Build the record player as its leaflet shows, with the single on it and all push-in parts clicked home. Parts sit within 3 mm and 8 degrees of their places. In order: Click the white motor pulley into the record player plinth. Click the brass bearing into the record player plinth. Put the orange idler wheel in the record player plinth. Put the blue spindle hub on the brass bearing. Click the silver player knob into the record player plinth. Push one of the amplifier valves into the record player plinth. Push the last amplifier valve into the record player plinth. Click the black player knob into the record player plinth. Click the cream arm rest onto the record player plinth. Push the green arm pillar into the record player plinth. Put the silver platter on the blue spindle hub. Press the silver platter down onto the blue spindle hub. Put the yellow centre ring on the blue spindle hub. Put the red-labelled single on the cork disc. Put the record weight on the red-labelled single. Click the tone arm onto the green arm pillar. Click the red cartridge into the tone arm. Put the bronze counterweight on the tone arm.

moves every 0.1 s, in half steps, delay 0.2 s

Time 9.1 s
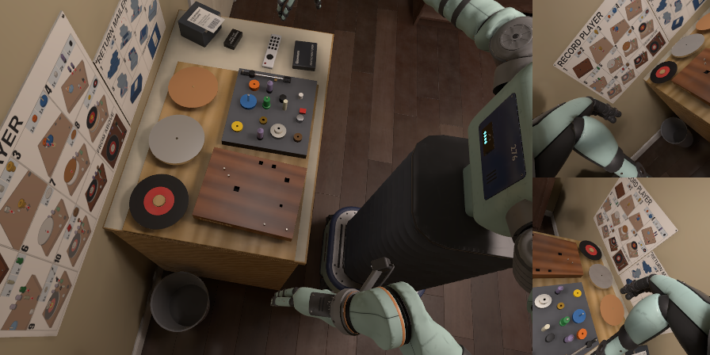C567 R530673437501600500407501464080t513490603i520589604m506590605e613665460 L525675263500600500599500484081t513510603i518411604m503410605e603632208

R503542500e502532509 L503542500e496542501
R502538499e500532507 L503538500e496540501
R502534499499500498500e499528506 L502534499e497534502
R503530500e498526507 L502532499e497532502
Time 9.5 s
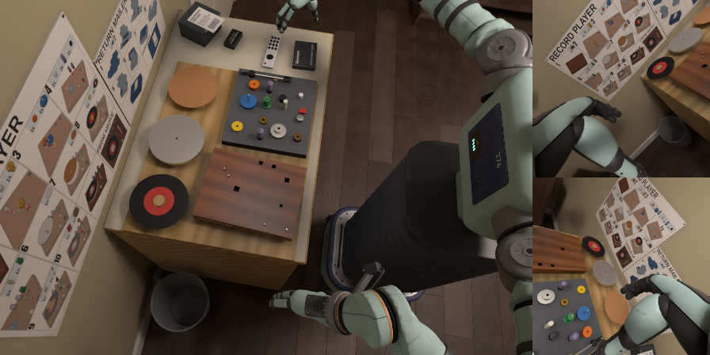C567 R530683437501600500407501464080t513490603i520589604m506590605e615671463 L525686263501600500599499484081t513510603i518411604m503410605e602641208

R503534500500500500500e499530506 L502536499e497536502
R503536500e500532507 L503534500e497534502
R503538500e500532507 L503536500e497532502
R503534500e498530507 L502534499e497532502
